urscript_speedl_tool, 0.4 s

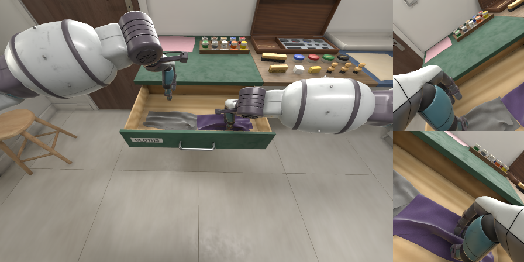R 152 524 460, 1 100 -1, 2 1 100, 23, tips 22 35 153, 29 78 154, 6 79 154. L -106 362 488, 0 100 -2, -2 -2 -100, 42, tips 21 -27 153, 30 -89 155, 6 -89 154. Base. Camera 1224, 0 79 62, 100 0 0

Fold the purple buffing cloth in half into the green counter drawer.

speedl(in_tool([0.000, 0.000, 0.000, 0.00, 0.00, 0.00]), a=5) # right
rq_move(230) # right
set_thumb([0.000, 0.011, 0.000]) # right
set_index([0.000, -0.012, 0.000]) # right
set_middle([-0.002, -0.014, 0.000]) # right
speedl(in_tool([0.000, 0.000, 0.000, 0.00, 0.00, 0.00]), a=5) # left
rq_move(166) # left
set_thumb([0.000, 0.000, 0.000]) # left
set_index([0.000, 0.000, 0.000]) # left
set_middle([0.000, 0.000, 0.000]) # left
set_base([0.000, 0.000, 0.000])
